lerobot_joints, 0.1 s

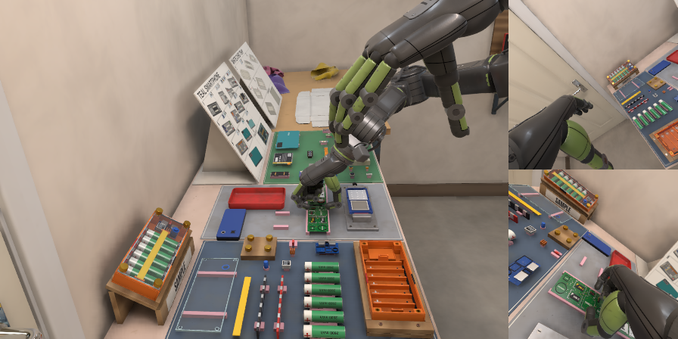R joints 67 48 -82 113 -141 70 -108, 502 -159 858, 1 7 -100, 100 0 1, 20, tips 16 22 106, 17 71 108, 6 43 74, -10 40 66, -21 39 59. L joints 126 63 -82 111 92 -97 48, 419 275 1214, 0 0 -100, -100 0 0, 96, tips 15 12 123, 21 -106 124, 4 -106 125, -13 -107 122, -28 -104 102. Torso joints 398. Base. Camera 507 700 1368, 14 -90 -42, -99 -12 -7
{"right_j1.pos": 67.3, "right_j2.pos": 48.2, "right_j3.pos": -82.0, "right_j4.pos": 113.0, "right_j5.pos": -141.3, "right_j6.pos": 69.6, "right_j7.pos": -107.8, "right_grip.pos": 21, "right_thumb_x.pos": 16.5, "right_thumb_y.pos": 22.1, "right_thumb_z.pos": 106.2, "right_index_x.pos": 16.7, "right_index_y.pos": 71.4, "right_index_z.pos": 107.7, "right_middle_x.pos": 6.2, "right_middle_y.pos": 43.5, "right_middle_z.pos": 73.9, "right_ring_x.pos": -10.0, "right_ring_y.pos": 40.1, "right_ring_z.pos": 65.9, "right_little_x.pos": -21.2, "right_little_y.pos": 38.9, "right_little_z.pos": 59.0, "left_j1.pos": 126.3, "left_j2.pos": 62.8, "left_j3.pos": -81.7, "left_j4.pos": 110.8, "left_j5.pos": 92.5, "left_j6.pos": -97.3, "left_j7.pos": 48.3, "left_grip.pos": 100, "left_thumb_x.pos": 15.1, "left_thumb_y.pos": 12.0, "left_thumb_z.pos": 123.1, "left_index_x.pos": 21.1, "left_index_y.pos": -105.7, "left_index_z.pos": 124.2, "left_middle_x.pos": 4.0, "left_middle_y.pos": -106.2, "left_middle_z.pos": 125.3, "left_ring_x.pos": -12.5, "left_ring_y.pos": -106.9, "left_ring_z.pos": 121.5, "left_little_x.pos": -28.1, "left_little_y.pos": -104.4, "left_little_z.pos": 102.2, "t1.pos": 397.6, "forward.pos": 0.0, "left.pos": 0.0, "turn_left.pos": 0.0}

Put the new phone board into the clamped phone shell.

{"right_j1.pos": 66.4, "right_j2.pos": 45.3, "right_j3.pos": -81.7, "right_j4.pos": 112.4, "right_j5.pos": -142.3, "right_j6.pos": 69.7, "right_j7.pos": -105.2, "right_grip.pos": 21, "right_thumb_x.pos": 17.1, "right_thumb_y.pos": 22.2, "right_thumb_z.pos": 106.0, "right_index_x.pos": 16.6, "right_index_y.pos": 71.1, "right_index_z.pos": 107.5, "right_middle_x.pos": 6.0, "right_middle_y.pos": 43.5, "right_middle_z.pos": 74.3, "right_ring_x.pos": -10.0, "right_ring_y.pos": 40.1, "right_ring_z.pos": 66.5, "right_little_x.pos": -20.8, "right_little_y.pos": 38.9, "right_little_z.pos": 59.2, "left_j1.pos": 126.3, "left_j2.pos": 62.8, "left_j3.pos": -81.6, "left_j4.pos": 110.9, "left_j5.pos": 92.5, "left_j6.pos": -97.3, "left_j7.pos": 48.3, "left_grip.pos": 100, "left_thumb_x.pos": 15.1, "left_thumb_y.pos": 12.0, "left_thumb_z.pos": 123.1, "left_index_x.pos": 21.1, "left_index_y.pos": -105.7, "left_index_z.pos": 124.2, "left_middle_x.pos": 4.0, "left_middle_y.pos": -106.2, "left_middle_z.pos": 125.3, "left_ring_x.pos": -12.5, "left_ring_y.pos": -106.9, "left_ring_z.pos": 121.5, "left_little_x.pos": -28.1, "left_little_y.pos": -104.4, "left_little_z.pos": 102.2, "t1.pos": 397.6, "forward.pos": 0.0, "left.pos": 0.0, "turn_left.pos": 0.0}
